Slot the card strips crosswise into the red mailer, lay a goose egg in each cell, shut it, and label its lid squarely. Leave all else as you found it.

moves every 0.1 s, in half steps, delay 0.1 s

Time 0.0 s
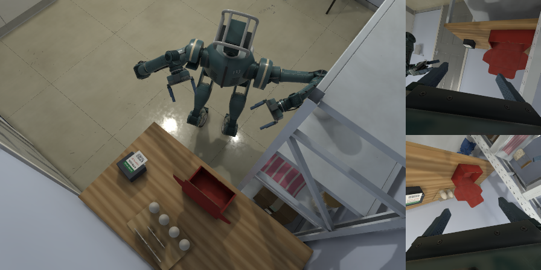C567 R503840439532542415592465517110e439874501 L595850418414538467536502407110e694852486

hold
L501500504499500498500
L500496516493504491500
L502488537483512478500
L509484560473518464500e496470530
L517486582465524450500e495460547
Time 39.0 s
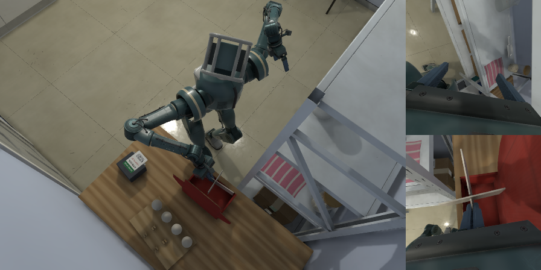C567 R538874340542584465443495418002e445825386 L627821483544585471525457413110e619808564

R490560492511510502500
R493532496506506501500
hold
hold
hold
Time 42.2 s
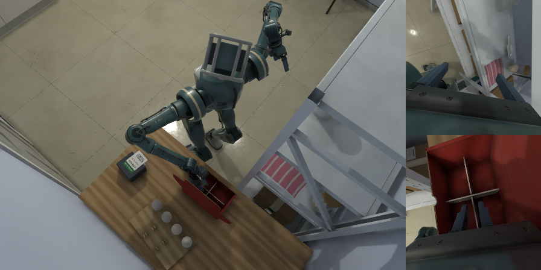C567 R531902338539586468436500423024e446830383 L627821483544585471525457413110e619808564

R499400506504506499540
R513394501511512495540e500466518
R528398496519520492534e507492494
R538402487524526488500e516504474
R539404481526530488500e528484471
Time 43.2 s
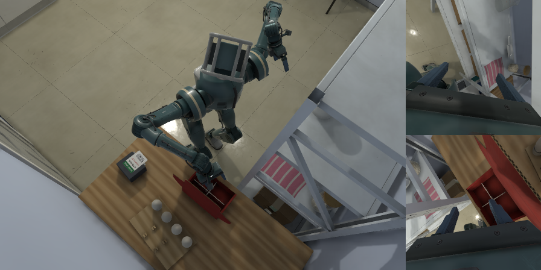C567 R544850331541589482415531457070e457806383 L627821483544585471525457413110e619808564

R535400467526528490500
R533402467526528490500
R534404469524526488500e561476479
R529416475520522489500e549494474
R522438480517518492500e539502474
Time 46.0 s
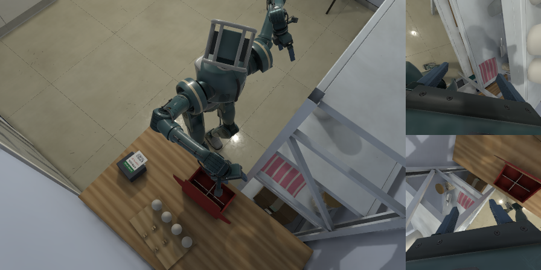C567 R556795321548587494412548497070e481773376 L627798483544585471526457413110e618788564

R500460500e500460500 L500460500e500460500
R500460500e500460498 L500460500e500460500
R500466500e498462499 L500466500e502462501
R500476500e493466497 L500474500e505468503
R500488498
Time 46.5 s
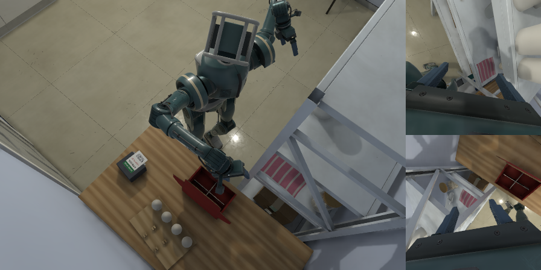C567 R556785321548587494413548497070e480763376 L627788483544585471525457413110e618777564

hold
hold
hold
hold
R484518500505506495500e473524492
R464540496512514489500e448546490
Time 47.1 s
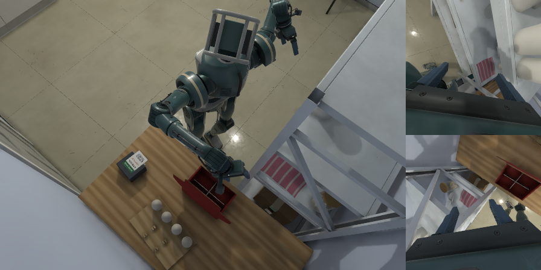C567 R556784321548587494413548497070e480761375 L627788483544585471525457413110e619775564

R445560486519520485500
R440568479521524483500
R437574478522526480500
R437576478524526480500
R437576476524526480500
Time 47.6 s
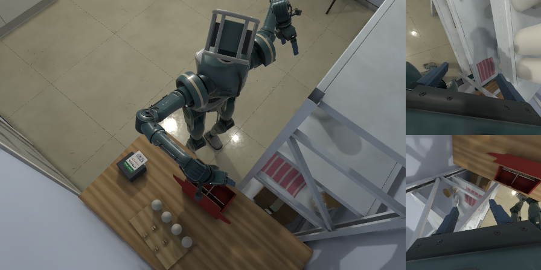C567 R543799318559581497421558521070e464776374 L627788483544585471525457413110e619775564

R437576476524526482500
R437574478523526482500
R436574480523526482500
R434576483523526482500
R435576485524526482500
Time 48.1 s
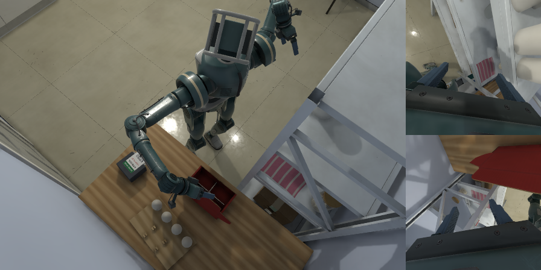C567 R526819312572570498441563550070e451797377 L627788483544585471526457413110e619775564

R436578488524526482500
R436576490523526482500
R435576493523526482500
R433576495525526484500
R434578499525528484500
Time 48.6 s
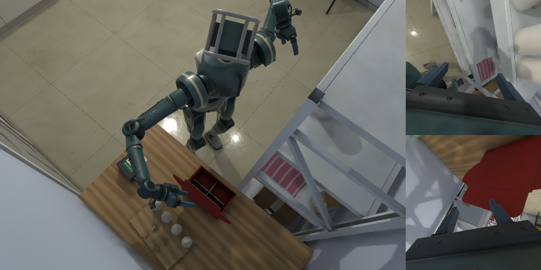C567 R510840310582557493466557575070e445823384 L627788483544585471525457413110e619775564

R434580501523528484500e494560543
R433580503523526482500e495550540
R432578506523526482500e497542538
R432580510523528484500
R432580510523528484500
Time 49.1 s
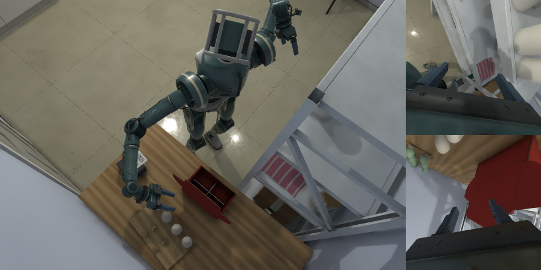C567 R492860310587546484495542590070e444839395 L627788483544585471525457413110e619775564

R433580512523528484500
R432582516523526484500
R430582518523526484500
R430582518523528482500
R433582522523528484500
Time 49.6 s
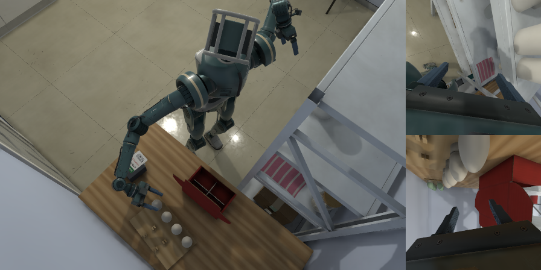C567 R474882314588538470523521595070e445849402 L627788483544585471525457413110e619775564

R437578521521526485500
R448562516518520488500
R462546513512516491500
R479524507507508496500
hold
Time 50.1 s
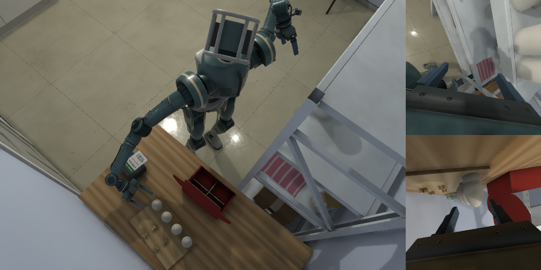C567 R460899319585533458544501590070e449854403 L627788483544585471525457413110e619775564

R500500500
hold
hold
hold
R517514494
R535526490
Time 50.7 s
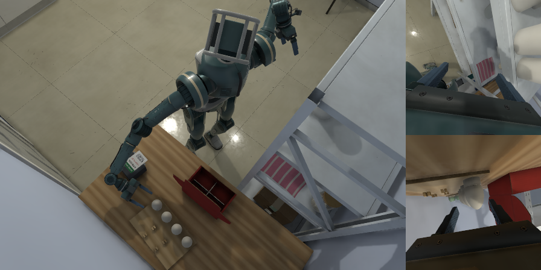C567 R459900320584533458545500589070e449854402 L627788483544585471525457413110e619775564

R544530486
R541524484
R537518483
R531514484
R520508491
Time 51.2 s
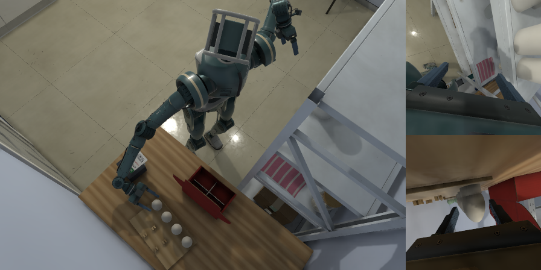C567 R469906316584533458544500590070e454858401 L627788483544585471525457413110e619775564

hold
hold
R498500500500500500495
hold
R500500500500500500495
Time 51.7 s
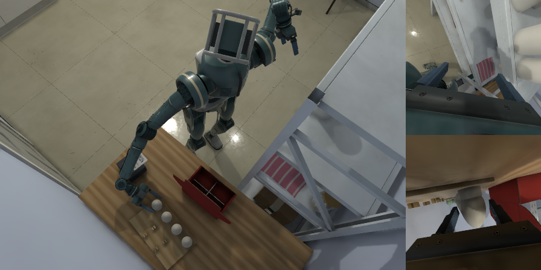C567 R471908315584533458545500590066e455859400 L627788484544585471525457413110e619775564

hold
R500500500500500500495
hold
R500500500500500500495
hold
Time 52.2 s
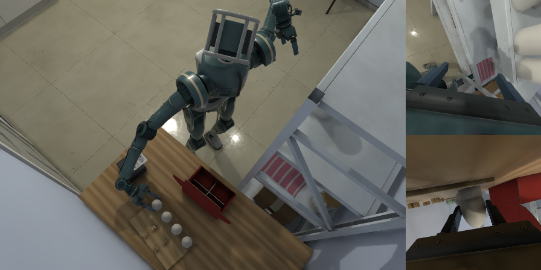C567 R471908315584533458544500590056e455859400 L627788483544585471525457413110e619775564

R500500500500500500495
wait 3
R499474502e480488519
R495448505497500503500
R487426515485498506500
R480420529476496510500
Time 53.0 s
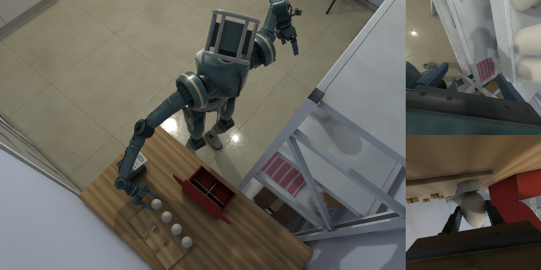C567 R471903315584534458545501589053e451857404 L627788483544585471525457413110e619775564

R480418546471490515500
R485422559472486519500
R496432569474482522500
R509444574477480524500
R520456575479476525500
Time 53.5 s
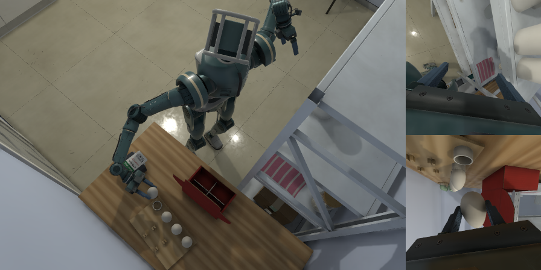C567 R467883328583537457534528590053e442852423 L627788483544585471526457413110e619775564

R528466574483474525500
R533476570485474524500e503500549
R538484567488474526500e512514542
R541490562488472526500e516518533
R545494559488472526500e517520527
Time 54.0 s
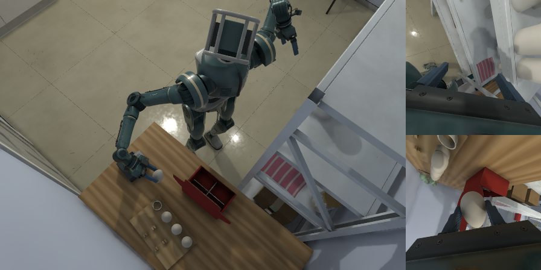C567 R474875346581550469505546588053e441850438 L627788483544585471526457413110e619775564

R547498553487472524500e517520521
R548502546487472524500e510510516
R550506539487472524500
R553510535488472526500e505506503
R555510526487472524500e512518491
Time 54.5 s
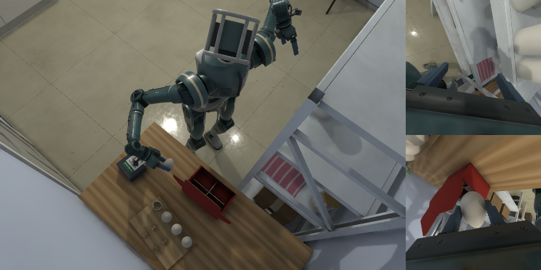C567 R486875360574565482472554579053e444853444 L627788483544585471526457413110e619775564

R556512520487472524500e507514486
R557514513485474524500
R557514505483474525500
R559516496483476525500
R559518490483476525500
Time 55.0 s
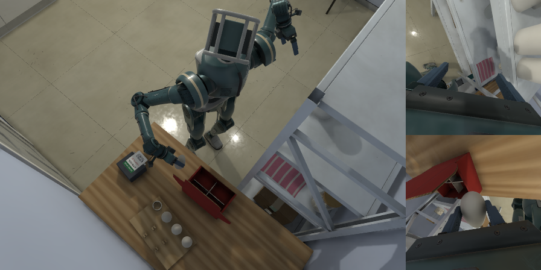C567 R501878364561579489442554561053e445855439 L627788483544585471525457413110e619775564

R559518482481476525500
R560518474481478525500
R560520465481480525500
R560520457481480525500
R559520447479480525500
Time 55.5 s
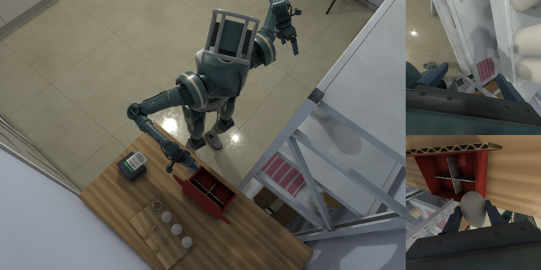C567 R516884359543589486419545538053e442851420 L627788484544585471525457413110e619775564

R558520441477482526500
R553520438479486525500
R545518436481490523500e548490408
R542516426481490523500e571542436
R549518419479488523500e590566448
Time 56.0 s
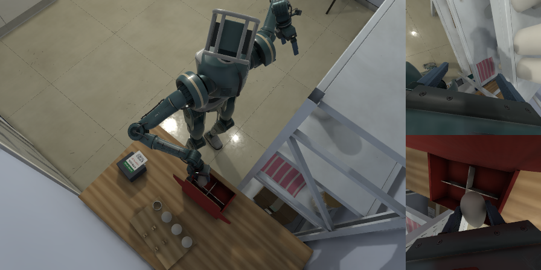C567 R530889343524594474406529518053e449843390 L627788483544585471525457413110e619775564

R553518409475490526500
R552516406476492528500
R546512415479494525500
R533508433484494520500
R520506456489496513500
